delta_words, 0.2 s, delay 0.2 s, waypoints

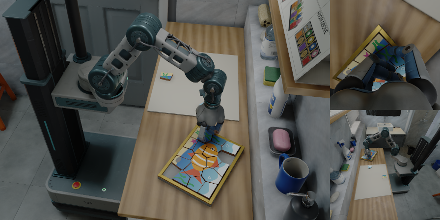R 180 994 867, 0 100 0, 86 0 -51, 0, tips 0 22 127, 29 0 159, 0 -18 94, -29 0 159. Base. Camera 1047, 1 71 71, 100 -2 0

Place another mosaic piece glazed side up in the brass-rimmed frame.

R down 4 ccw 1t500506494i487500495m500495499r513500495 B500500500
